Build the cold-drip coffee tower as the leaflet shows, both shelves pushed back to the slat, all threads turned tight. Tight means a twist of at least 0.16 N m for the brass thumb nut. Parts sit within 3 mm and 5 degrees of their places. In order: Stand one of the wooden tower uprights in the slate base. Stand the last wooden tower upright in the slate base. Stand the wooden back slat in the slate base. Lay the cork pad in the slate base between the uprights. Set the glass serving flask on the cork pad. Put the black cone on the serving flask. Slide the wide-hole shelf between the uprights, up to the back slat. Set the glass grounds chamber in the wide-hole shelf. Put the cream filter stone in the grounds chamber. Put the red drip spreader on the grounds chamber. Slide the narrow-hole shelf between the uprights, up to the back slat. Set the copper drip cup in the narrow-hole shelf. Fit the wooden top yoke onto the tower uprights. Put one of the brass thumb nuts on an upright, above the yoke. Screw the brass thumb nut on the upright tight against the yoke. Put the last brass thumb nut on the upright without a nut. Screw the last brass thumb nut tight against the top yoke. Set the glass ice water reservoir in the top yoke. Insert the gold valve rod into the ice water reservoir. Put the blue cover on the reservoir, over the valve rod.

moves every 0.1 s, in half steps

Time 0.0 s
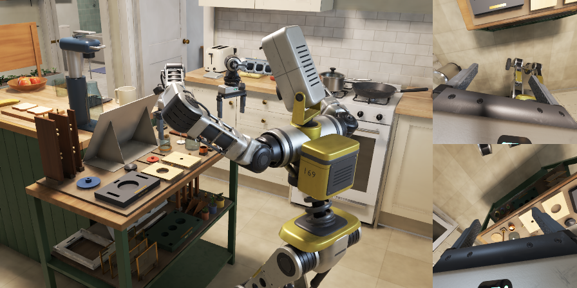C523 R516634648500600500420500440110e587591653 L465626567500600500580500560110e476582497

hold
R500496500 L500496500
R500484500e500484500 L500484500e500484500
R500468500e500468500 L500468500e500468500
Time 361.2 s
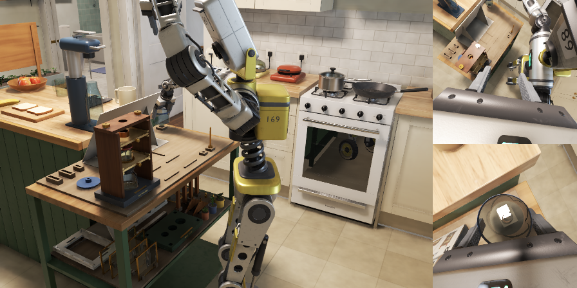C523 R423678778471591530571499570091e490606717 L461540566507582557599500487060e480551495

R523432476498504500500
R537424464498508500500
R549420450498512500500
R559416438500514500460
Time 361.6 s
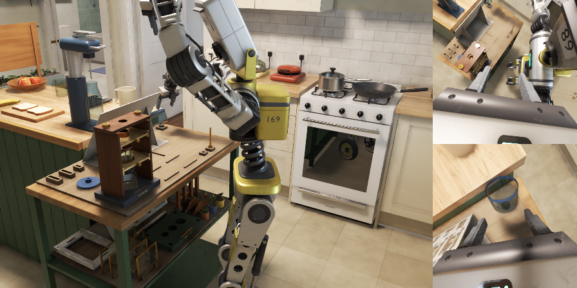C523 R430664771472591531575500566081e508598722 L461540565507582557599500487060e480551495

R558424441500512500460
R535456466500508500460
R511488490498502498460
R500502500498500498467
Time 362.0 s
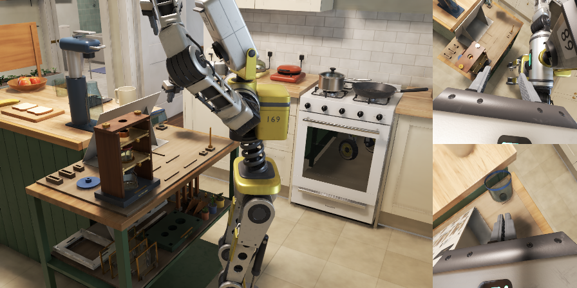C523 R438654764474591533578500562000e521600723 L461540565507582557599500487060e480551495

hold
hold
R496504503502500502540
R493510507502500502540
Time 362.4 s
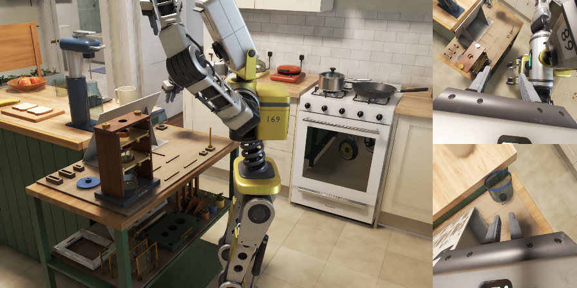C523 R437655764473590534578500562034e521600723 L461540565507582557599500487060e480551495

R488518512505500503540
R484524517507500505540
R481526519509500507540
R481526519509500507530
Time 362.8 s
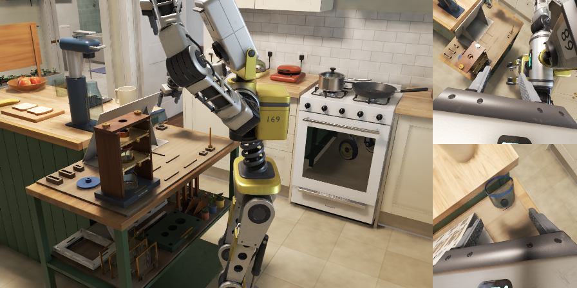C523 R434660768470587538579500562110e518600723 L461540565507582557599500487060e480551495

R480526517507500507500
R481526519507500507500
R481526519509500507500
R481526519509500505500
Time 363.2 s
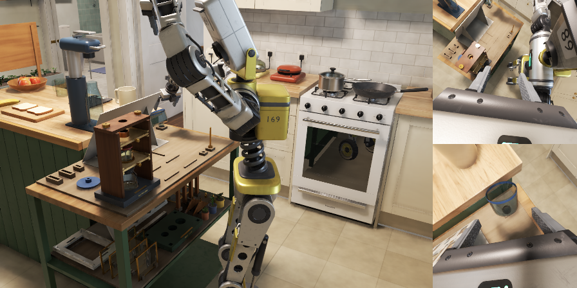C523 R430665772466584543579500562110e514599723 L461540565507582557599500487060e480551495

R483530521507500503500
R481534521503500504500
R483538521
R483538521
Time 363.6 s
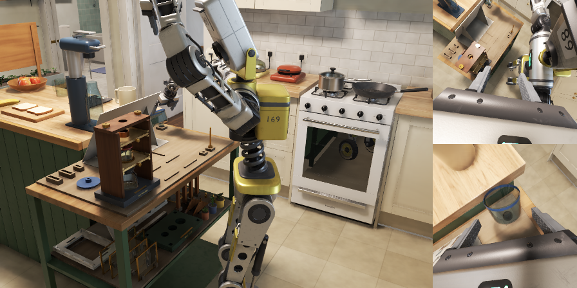C523 R426673776465582545579500562110e506600722 L461540565507582557599500487060e480551495

R486530516502498500500
R492520511
R497510507
hold
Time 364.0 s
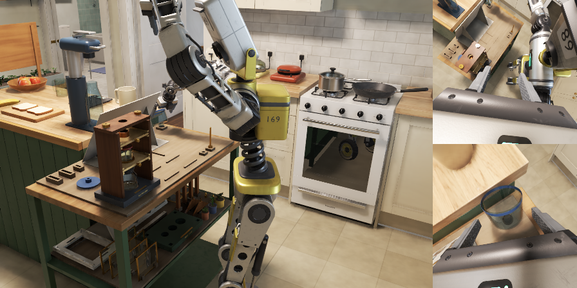C523 R424676778464582545578500562110e501601721 L461540565507582557599500487060e480551495

hold
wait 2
R496506503
R493512507
R488524512
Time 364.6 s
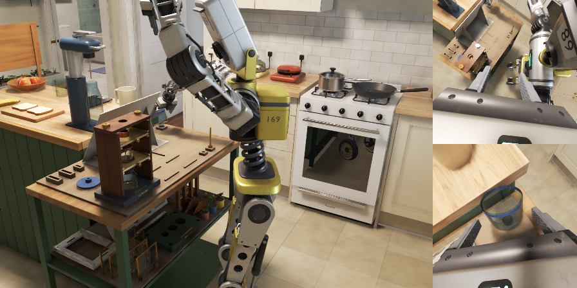C523 R424678779464582545578500562110e499602720 L461540565507582557599500487060e480551495

R486534516
R485536519
R487532518
R490522514
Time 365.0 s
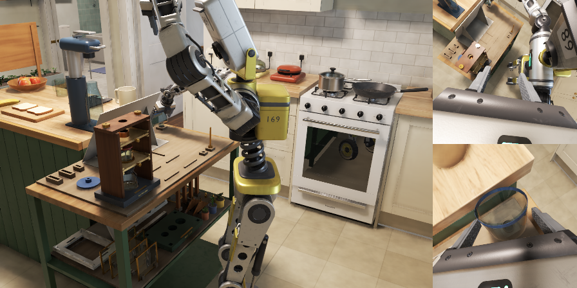C523 R421685782464582545578500562110e490608716 L461540565507582557599500487060e480551495

R495512507
R498504502
hold
hold
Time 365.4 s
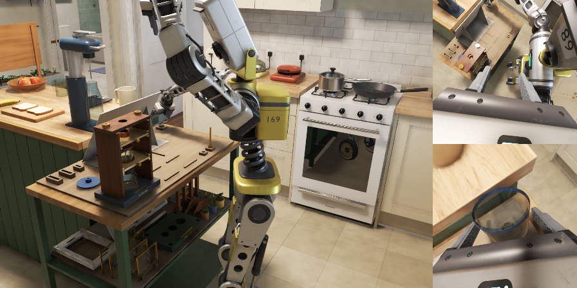C523 R420686783464582545578500562110e488611715 L461540565507582557599500487060e480551495

R500500500500500500460
R500500500500500500460
R500500500500500500460
R500500500500500500490
R500500500500500500490
R500500500500500500490
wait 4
R500494500
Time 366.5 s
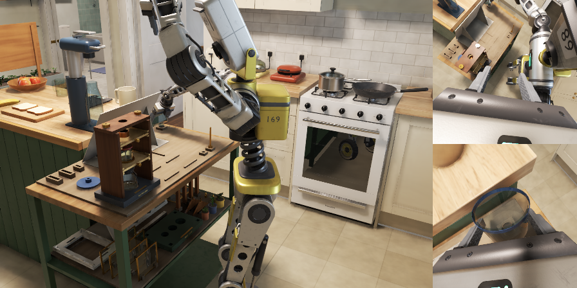C523 R420686783464582545578500562090e488611715 L461540565507582557599500487060e480551495

R500484500
R500462498
R501440494500498502500
R502424484500496502500
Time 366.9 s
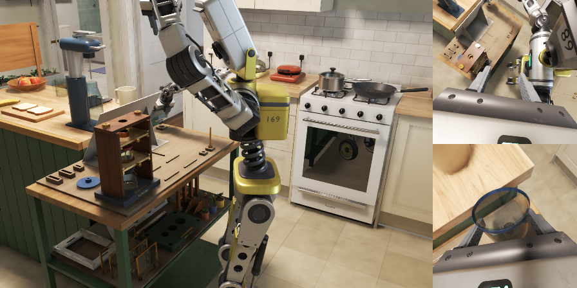C523 R420679783464582545578500563090e492606717 L461540565507582557599500487060e480551495

R500410476500496502500
R501394464502494502500
R501384453502492502500
R500376449502492502500
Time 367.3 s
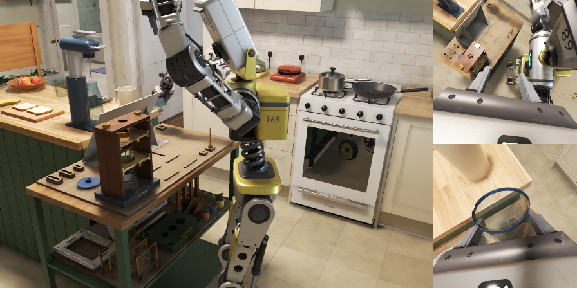C523 R420661777461581545575500566090e506598722 L461540566507582557599500487060e480551495

R500376449502492502500
R500376449503492504500
R500378447503492504500
R500382445502492502500
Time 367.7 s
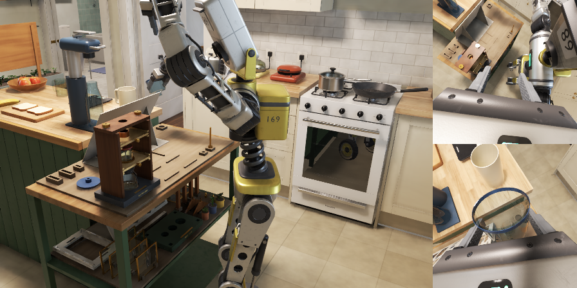C523 R421632765456579544571500570090e514597723 L461540565507582557599500487060e480551495

R497390438502490502500
R494412422505484503500
R494436404505480505500
R491464386505476507500
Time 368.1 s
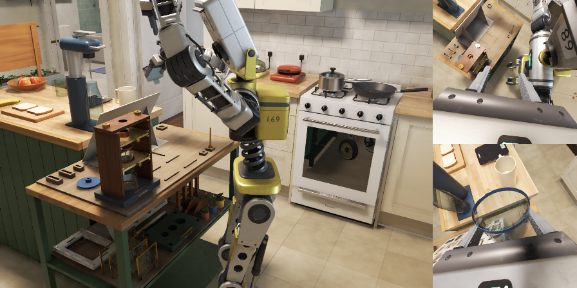C523 R420615752451577542565500576090e515596723 L461540565507582557599500487060e480551495

R489482372505472509500
R488490364505470509500
R489490360505470509500
R489492360503470510500
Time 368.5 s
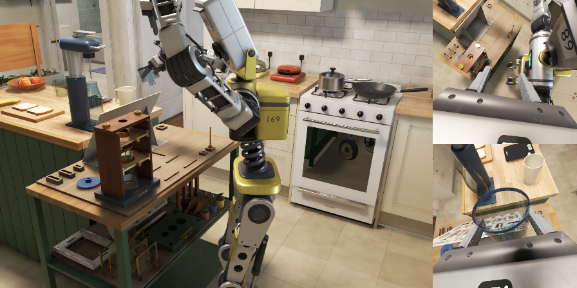C523 R418610722437570534547500588090e517597723 L461540565507582557599500487060e480551495

R489494360503470510500
R487492360503470510500
R489492360503470510500e465474495 Le500500500
R489492362501470510500
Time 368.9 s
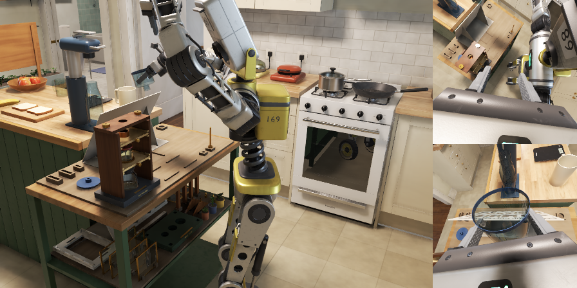C523 R416609693427564522528500596090e512594723 L461540565507582557599500487060e480551495

R490488356502468512500
R492492356502470512500
R491492362501470510500e434460478
R491492362500470510500e428454468
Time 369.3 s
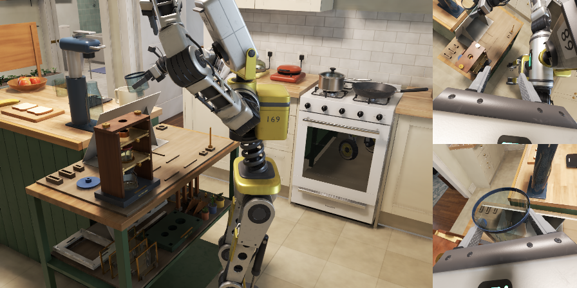C523 R414607663419558505507500600090e499586719 L461540565507582557599500487060e480551495

R494490363500472512500e426454463
R494490363500472512500e422458455
R493490361500470512500e419464445
R493490361498470510500e420470439
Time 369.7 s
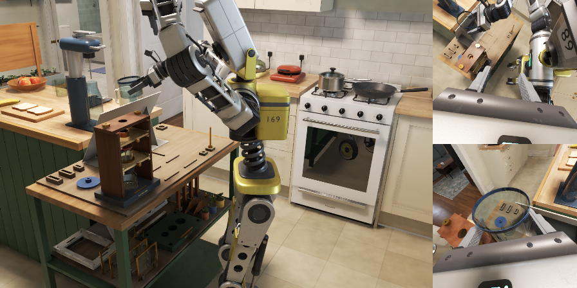C523 R412605634415550488486499599090e482577709 L461540565507582557599500487060e480551495

R496490363496472511500e423474433
R496492369496472511500e431482430
R496496379498474510500e439490430
R496506406497480509500e451500443
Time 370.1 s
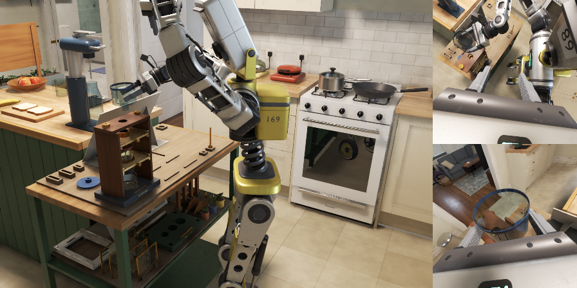C523 R412603609415545472468500595090e467572694 L461540565507582557599500487060e480551495

R498516434497486507500e464508461
R499520468499492504500
R499520490
R500514500
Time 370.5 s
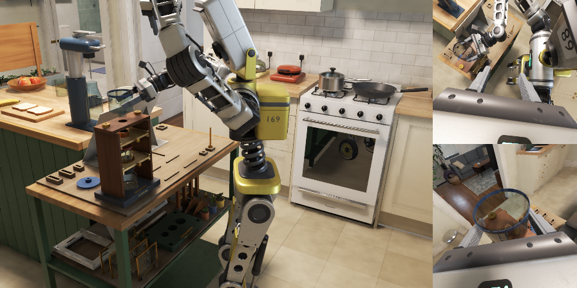C523 R411607597416541464460500592090e462575689 L461540565507582557599500487060e480551495

R500508500
hold
hold
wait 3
R500502502
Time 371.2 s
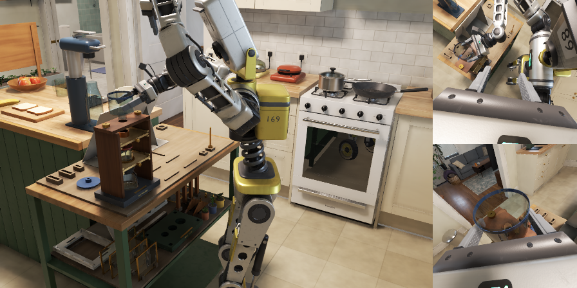C523 R411608597416541464460500592090e461575688 L461540565507582557599500487060e480551495

R502506502
R502510502
R500512500
R500512500
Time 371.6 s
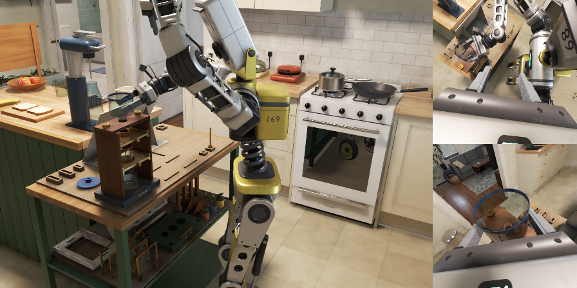C523 R412610597416541464460500592090e461577689 L461540565507582557599500487060e480551495

R500512500
R500510500
R500510500
R502510500
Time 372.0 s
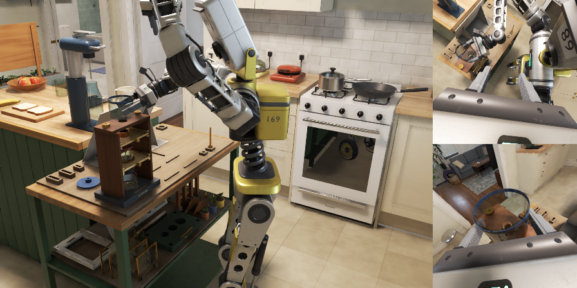C523 R411613597416541464460500592090e460578688 L461540565507582557599500487060e480551495

R500512500
R500510500
R500510500
R500512500
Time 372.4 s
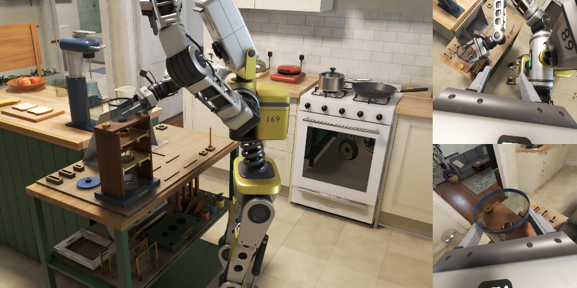C523 R412615597416541464460500592090e460580688 L461540565507582557599500487060e480551495

R500512500e498504500
R500508500
hold
hold
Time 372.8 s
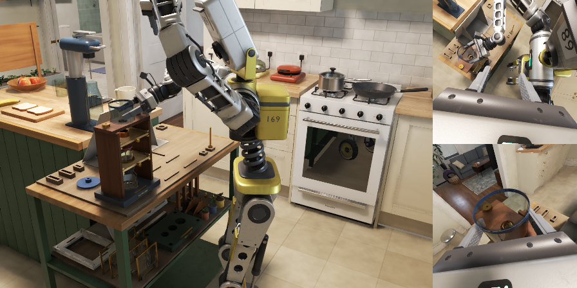C523 R411617597416540464460500592090e459581688 L461540565507582557599500487060e480551495

R500502500500500498516
hold
hold
R500500500
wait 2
